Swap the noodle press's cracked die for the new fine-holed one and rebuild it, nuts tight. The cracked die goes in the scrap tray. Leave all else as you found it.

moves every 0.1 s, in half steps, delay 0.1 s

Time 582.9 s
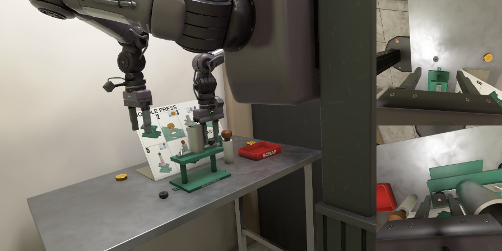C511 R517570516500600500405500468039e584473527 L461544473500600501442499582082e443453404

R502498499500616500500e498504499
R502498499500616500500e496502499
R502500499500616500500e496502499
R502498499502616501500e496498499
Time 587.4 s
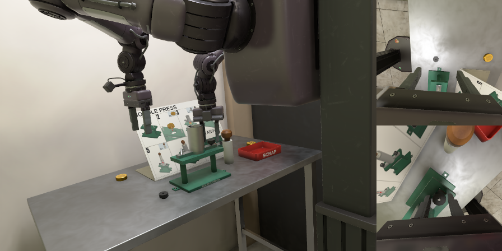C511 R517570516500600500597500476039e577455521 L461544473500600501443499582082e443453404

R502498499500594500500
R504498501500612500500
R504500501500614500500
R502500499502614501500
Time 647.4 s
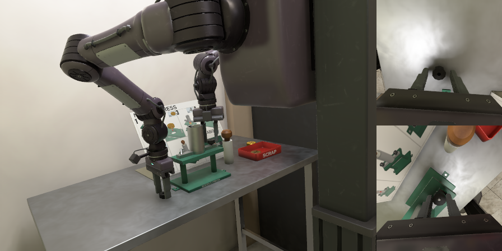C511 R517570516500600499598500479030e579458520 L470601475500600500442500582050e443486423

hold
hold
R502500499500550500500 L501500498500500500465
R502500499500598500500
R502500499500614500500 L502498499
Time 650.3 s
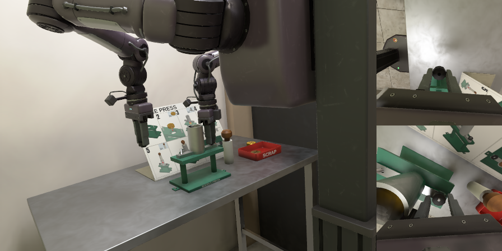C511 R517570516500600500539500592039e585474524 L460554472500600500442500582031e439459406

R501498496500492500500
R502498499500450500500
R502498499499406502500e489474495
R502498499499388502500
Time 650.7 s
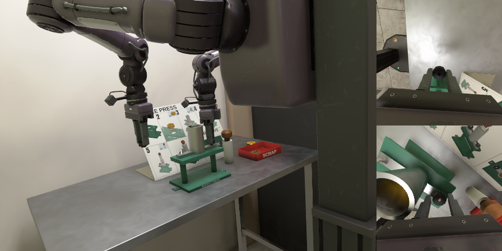C511 R517570516500600499503501600039e585471524 L460554472500600500442500582031e439459406

R502498499502386501500
R502498499502386501500
R502500499500384500500e482470491
R502498499500384500500
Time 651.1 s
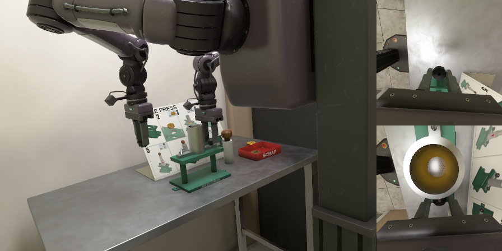C511 R517570516500600499424500565039e582465523 L460554472500600500442500582031e439459406

R502498499500384500500
R502500499499384502500
R502498499499386502500
R502498499502386501500e491490495
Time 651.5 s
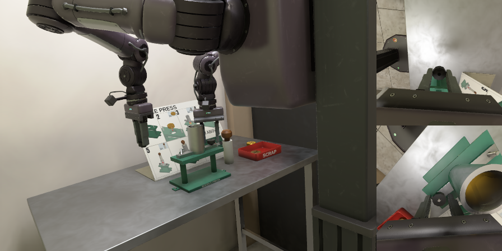C511 R517570515500600499402500482039e580460521 L460554472500600500442500582031e439459406

R502498499502384501500e496504501
R502498501499384502500e498506501
R502500501499386502500e496500499
R502500499500384500500e496504499
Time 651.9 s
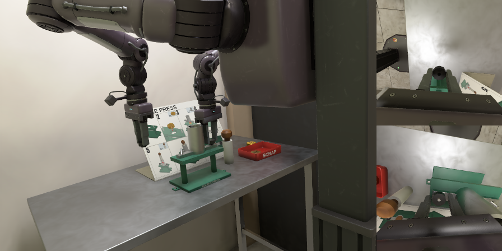C511 R517570516500600499452499412039e580459521 L460554472500600500442500582031e439459406

R502498499500384500500e496504499
R502498499499386502500e498502499
R502498499501386502500e498500499
R502498499502384501500e494500498
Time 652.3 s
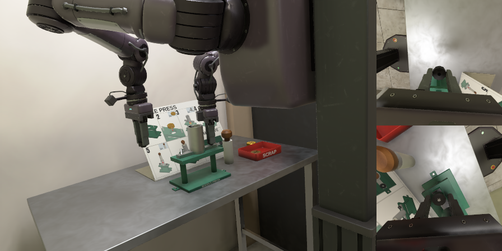C511 R517570516500600500538500407039e580459521 L460554472500600500442500582031e439459406

R502498499500384500500e496506501
R502500501500384500500
R502500501500392500476
R501498498500434500500
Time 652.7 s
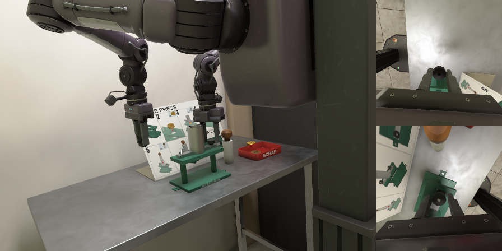C511 R517570516500600500595500470039e578457520 L460554472500600500442500582031e439459406

hold
R502498499
R504498499499500502500
hold
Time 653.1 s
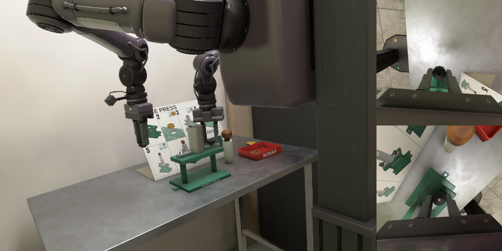C511 R517570515500600499598500479031e578456519 L460554472500600500442500582031e439459406

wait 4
L504498499
hold
hold
hold
R502498499500550500500
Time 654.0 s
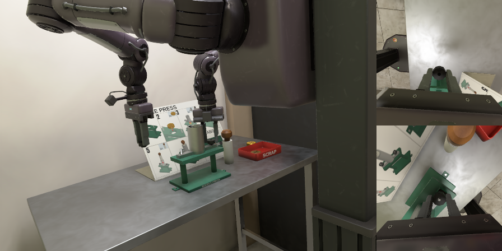C511 R517570515500600499598500479031e578456519 L460554472500600500442500582031e439459406

R502498499500600500500
R502498499500614500500
R502498499500614500500
R502498499500614500500
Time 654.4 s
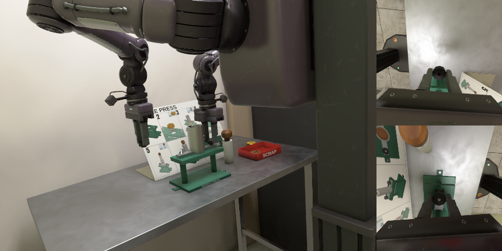C511 R517570516499600500542500409031e582463522 L461554472500600500442500582031e439459406

R502498499500616500500
R502498499498616499500
R502498499498616499500e501522502
R503498497498616499500
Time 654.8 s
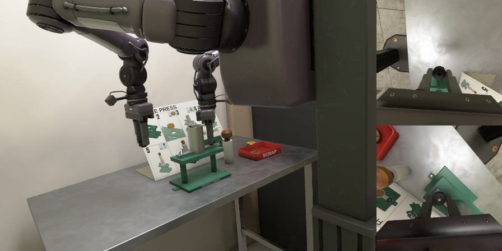C511 R517570516499600500465500406031e584469524 L461554472500600500442500582031e439459406

R503498497498614499500
R503498497498616499500
R503498497498616499500e499508502
R503498497498614499500e494500498
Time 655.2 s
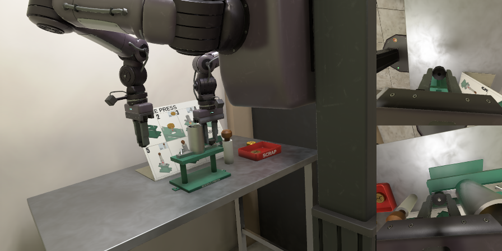C511 R517571516500600500405500468031e585474524 L461554473500600500442500582031e439459406

R503498497498616499500e496498499
R503498497498616499500e498504499
R503498497500616500500e496500499
R501498496500614500500e492500498
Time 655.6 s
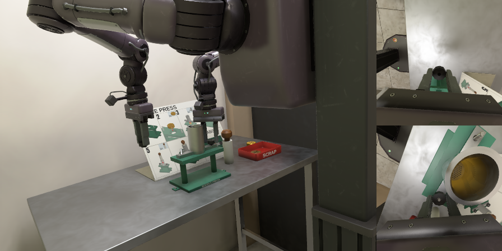C511 R517571516500600500416500554031e585474524 L461554473500600500442500582031e439459406

R501498496498614499500e492496498
R501498496498616499500
R501498498498616499500e496506499
R501498498498616499500e492498498
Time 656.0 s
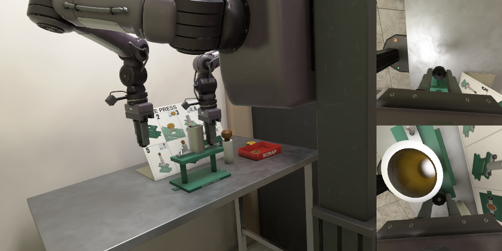C511 R517571516500600500488500599031e585474524 L461554472500600500442500582031e439459406

R501498498498608499510e492494498
R501498498498566499508
R501498498498522499500
hold
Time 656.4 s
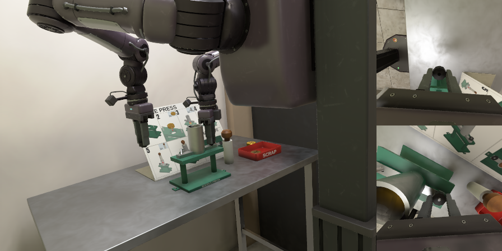C511 R517571516500600500539500592032e585473524 L461554472500600500442500582031e439459406

hold
hold
R504500499500492500500
R504500499500450500500e494486498
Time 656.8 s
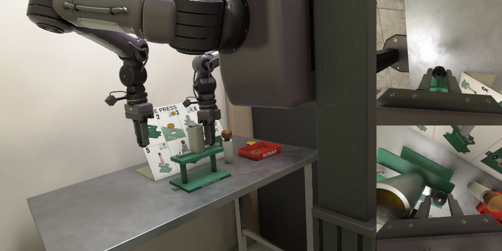C511 R517571516500600499537500593039e585473524 L461554472500600500442500582031e439459406

R502498499499406502500
R501498498499388502500e489474495
R501498498502386501500
R502498499502386501500e484470491
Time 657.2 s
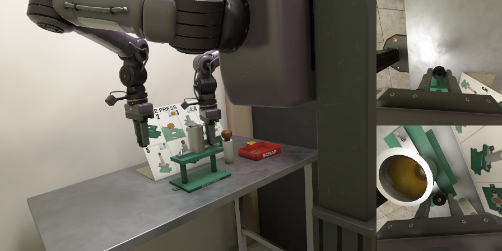C511 R517571516500600500460500592039e583467523 L461554472500600500442500582031e439459406

R502498499500384500500
R502498499500384500500
R502500499499384502500e484472490
R502498499499386502500e489482493
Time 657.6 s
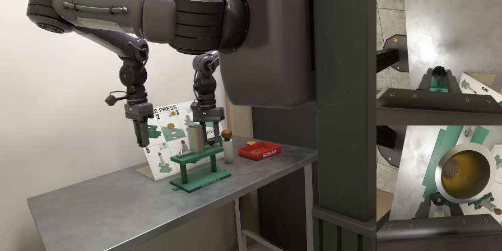C511 R517571516500600499403500526039e580461521 L461554472500600500442500582031e439459406

R502498499502384501500e496498499
R502500499502384501500e494502498
R502500499499386502500e498502499
R502498499499386502500e496500499
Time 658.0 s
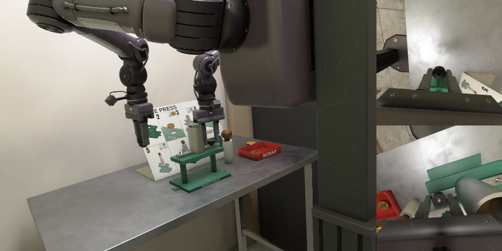C511 R517571515500600499419499441039e580460521 L460554472500600500442500582031e439459406

R502498501500384500500e494500498
R502498501502384501500e499508502
R502498499499386502500
R502498499500386500500e494500498
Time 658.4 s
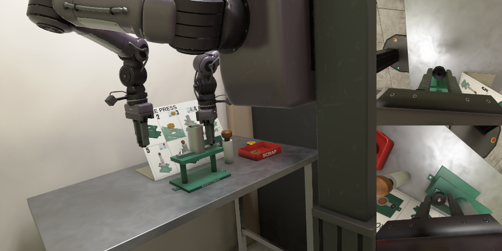C511 R517571516500600499505499400039e580459521 L461554472500600500442500582031e439459406

R502498499502384501500e494502498
R502500499500384500500e499506502
R502498499500384500500e499508502
R502498499499384502500
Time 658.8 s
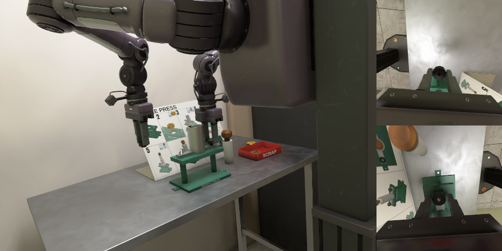C511 R517571516500600500574500433039e580460521 L461554472500600500442500582031e439459406

R502500499499392502476
R502498501500434500500
R502498499500478500500
hold
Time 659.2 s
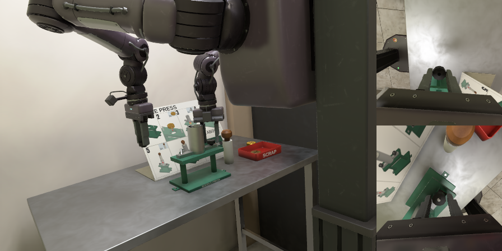C511 R517571516500600499598500479031e578457520 L460554472500600500442500582031e439459406

hold
hold
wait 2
R502500499500548500500
R502500499500594500500
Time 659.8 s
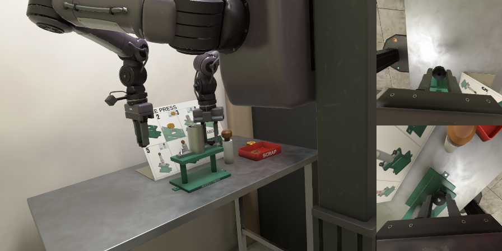C511 R517571516500600499593500465031e579458520 L460554472500600500442500582031e439459406

R502500499500608500500
R502500499500608500500
R502500499500608500500
R502500499500608500500
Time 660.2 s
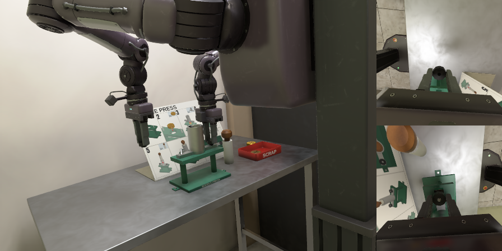C511 R517571516499600500537500407031e582465523 L461554472500600500442500582031e439459406

R502500499498608499500
R502500499498608499500
R502500499498610499500
R502500499498608499500
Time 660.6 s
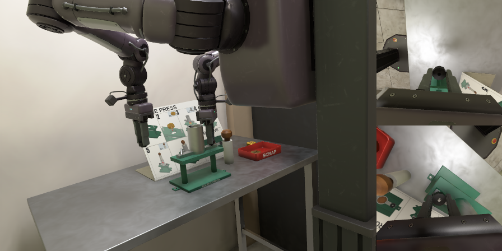C511 R517571516500600500456500410031e585472524 L461554472500600500442500582031e439459406

R502500499498608499500e503520503
R502500499498608499500e494500498
R502500499498610499500
R502500499500610500500e496502499
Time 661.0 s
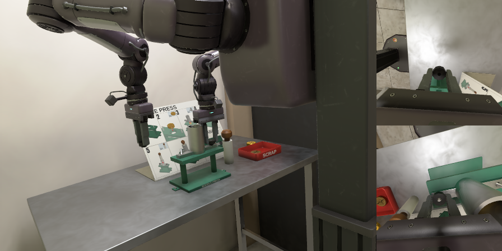C511 R517571516500600500404500473031e585474524 L461554472500600500442500582031e439459406

R502500499500608500500e494498498
R502500499500608500500e494498498
R502500499500608500500e496502499
R502500499500608500500e496502499
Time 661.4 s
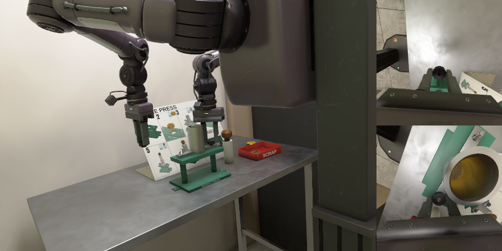C511 R517571516500600500416500554031e585473524 L461554472500600500442500582031e439459406

R502500499500608500500e494500498
R502500499498610499500
R502500499498610499500e496504499
R502500499498606499500
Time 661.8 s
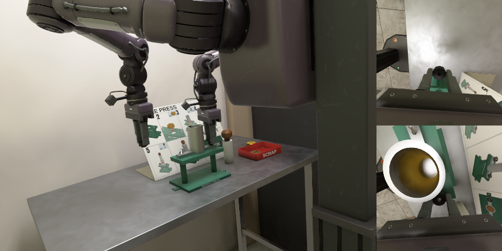C511 R517571516500600499483500599031e585474524 L461554472500600500442500582031e439459406

R501498498500594500500e494498498
R501498498500576500500e492494498
R502498499500562500500
R502498499500554500500
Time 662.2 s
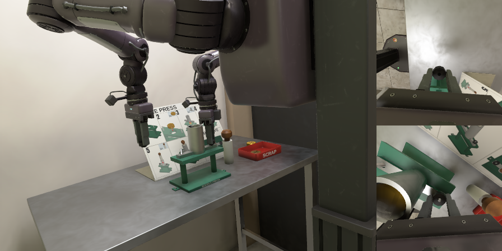C511 R517571516500600500540500592031e585474524 L460554473500600500442500582031e439459406

R502498499500542500500
R502500499500532500500
R502500499500518500500
hold
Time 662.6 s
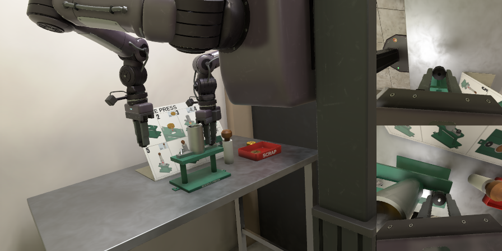C511 R517571516500600500560500580031e586476525 L461554472500600500442500582031e439459406

hold
hold
R502500499500516500500
R502500499500530500500e496502499
R502498499500534500500
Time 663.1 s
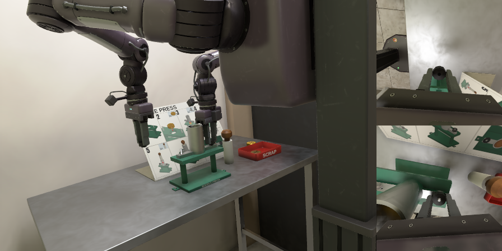C511 R517571516500600500568500573031e586476525 L461554472500600500442500582031e439459406

R502498499500532500500
R501498498500520500500
hold
hold
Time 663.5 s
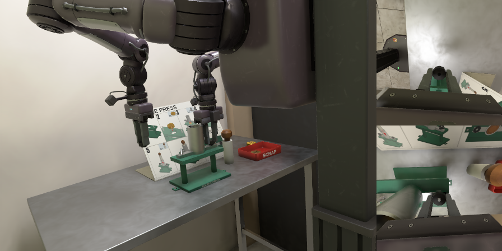C511 R517571516500600500578500562030e586477525 L461554472500600500442500582031e439459406

R502498499499502502510
hold
hold
hold
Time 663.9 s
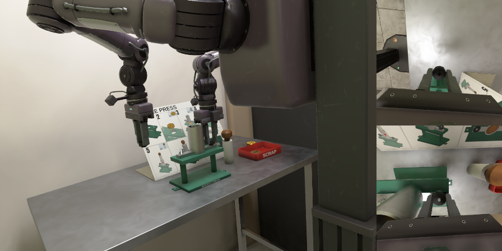C511 R517571516500600500578500562030e586477525 L460554472500600500442500582031e439459406

hold
hold
R501500498500492500500
R501500498500452500500
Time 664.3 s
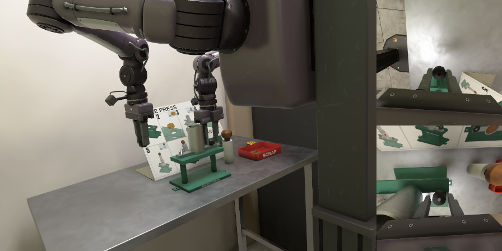C511 R517571516500600500577501564040e586477525 L461554472500600500442500582031e439459406

R502498499500408500500e488478497
R502498499500388500500
R501498498500386500500
R502498499501386502500e489474495
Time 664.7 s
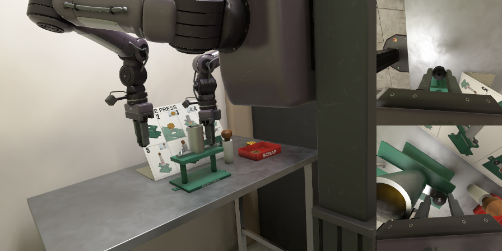C511 R517571515500600499498501600040e584472524 L461554472500600500442500582031e439459406

R502498499501386502500
R502498499500386500500
R502500499500386500500e482472491
R502500501500386500500
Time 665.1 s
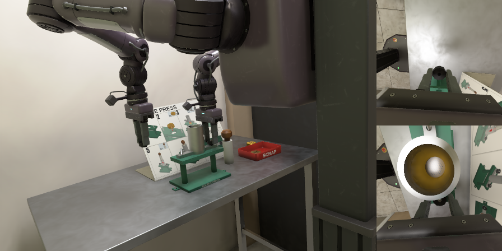C511 R517571515500600499429500571040e582465523 L461554472500600500442500582031e439459406

R502498499502394501475
R502498499499436502500
R502498499499478502500
hold
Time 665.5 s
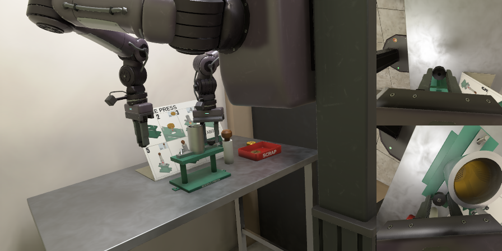C511 R517571516500600499404500527031e581462522 L460554472500600500442500582031e439459406

hold
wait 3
R502498499500536500500
R502498499500572500500e503520505
R502500501500584500500
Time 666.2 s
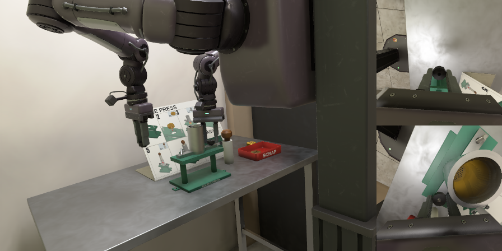C511 R517571515499600499410500544031e582464522 L460554472500600500442500582031e439459406

R502500499500584500500
R502500499500586500500e499518502
R502500499498586499500
R504500499498580499500
